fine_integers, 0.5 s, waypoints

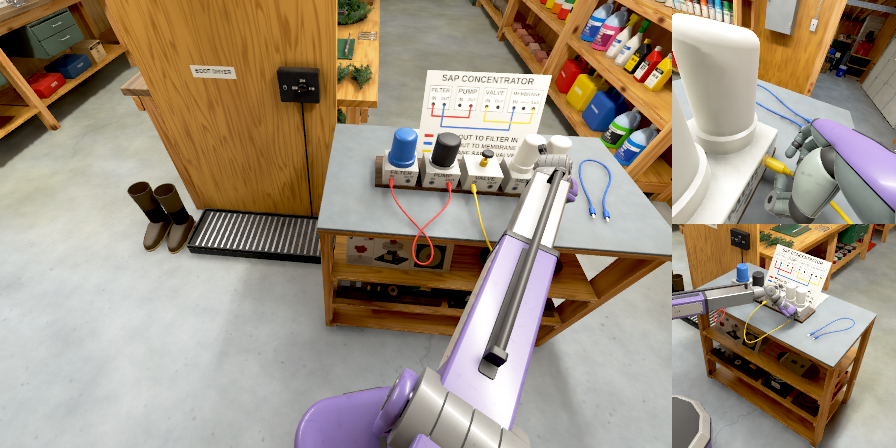R 616 -625 909, 40 -10 -91, -24 -97 0, 10, tips 17 27 104, 17 69 105, 6 36 86, -8 31 77, -18 32 70. Base. Camera 33 156 1583, 64 -11 -76, -16 -99 0
61584,-62493,90853,30023,-3648,6523,1018,1745,2743,10365,1735,6893,10513,646,3628,8589,-835,3110,7742,-1824,3180,6957,0,0,0

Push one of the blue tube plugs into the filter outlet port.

56729,-55223,94363,30797,2289,7634,1019,1674,2703,10404,1710,6877,10502,574,3647,8577,-832,3169,7814,-1784,3192,6995,12,-8,3
